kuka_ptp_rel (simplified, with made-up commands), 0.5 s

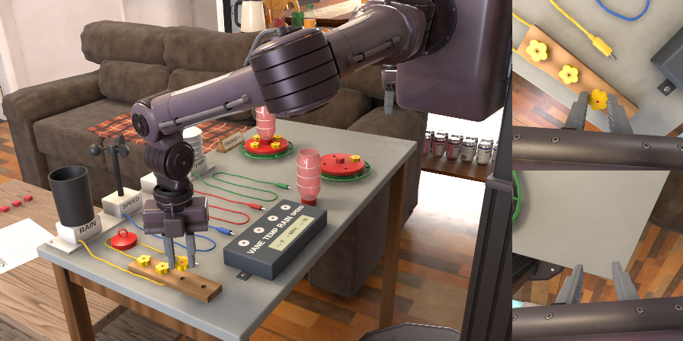R joints 103 75 -115 123 -78 -4 104, 366 -313 122, 0 0 -100, 54 -84 0, 38. L joints 100 99 -121 99 -69 -5 45, 313 533 52, 0 0 -100, -71 -71 0, 25. Torso joints 713. Base. Camera -325 987 577, 63 -66 -41, -73 -68 -4

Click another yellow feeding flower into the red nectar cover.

R: PTP_REL {A1 -0.01, A2 -0.07, A3 0.01, A4 -0.04, A5 0.00, A6 0.02, A7 0.04}
L: PTP_REL {A1 -1.21, A2 -8.49, A3 4.00, A4 13.31, A5 -3.80, A6 -1.96, A7 21.30}
L: GRIP(0.2)
